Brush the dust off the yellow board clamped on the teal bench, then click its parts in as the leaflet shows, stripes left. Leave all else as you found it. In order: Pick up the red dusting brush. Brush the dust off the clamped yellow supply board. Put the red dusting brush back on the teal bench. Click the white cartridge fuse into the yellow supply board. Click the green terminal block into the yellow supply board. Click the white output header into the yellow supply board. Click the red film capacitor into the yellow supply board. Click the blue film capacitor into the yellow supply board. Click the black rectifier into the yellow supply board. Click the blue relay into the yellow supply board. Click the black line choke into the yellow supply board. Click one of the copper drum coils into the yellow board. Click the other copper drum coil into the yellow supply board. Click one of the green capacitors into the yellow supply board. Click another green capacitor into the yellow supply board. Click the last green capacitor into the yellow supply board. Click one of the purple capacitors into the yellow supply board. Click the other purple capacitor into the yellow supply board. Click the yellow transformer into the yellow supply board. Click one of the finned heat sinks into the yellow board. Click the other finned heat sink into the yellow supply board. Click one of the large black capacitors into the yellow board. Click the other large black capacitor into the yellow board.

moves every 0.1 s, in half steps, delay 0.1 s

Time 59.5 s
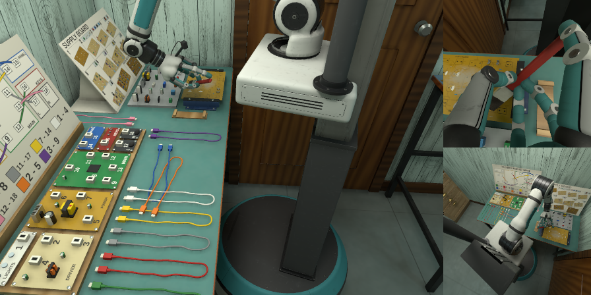C539 R475644522580560509454569444009t500486645i589471645m510508645r496510645l411471645e478520497

R529498424t502531475r496479490
R531498444t502531475m490474480
R523498468t502531475
R512498488t502531475
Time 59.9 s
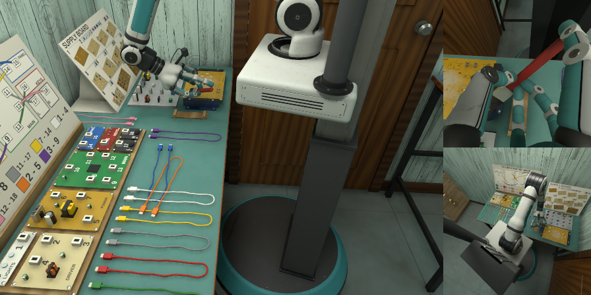C539 R480644507579560509454569444009t500486645i589471645m510508645r495510645l411471645e478516490

Rt502531475
Rt502531475
R503498501t502531475r496479490
Rt502531475
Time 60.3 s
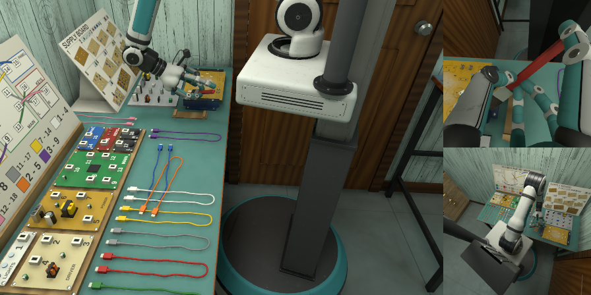C539 R481643506579560509454569444009t500486645i589471645m509508645r495510645l411471645e478516490

Rt503531475
Rt503531475m490474480
Rt503531475r496479490
R504500511t503531475
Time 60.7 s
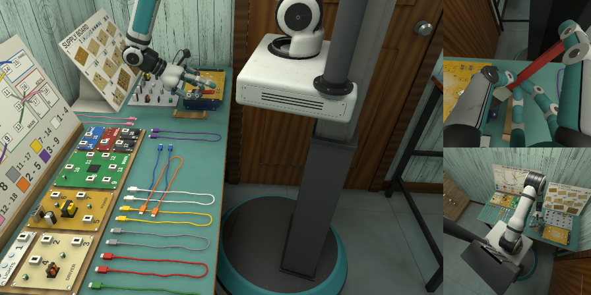C539 R481643506580560509454569444009t500486645i589471645m509508645r494510645l411471645e478516490

R510502532t503531475
R516504561t503531475m491474480
R523506592t503531475
R528508612t503531475
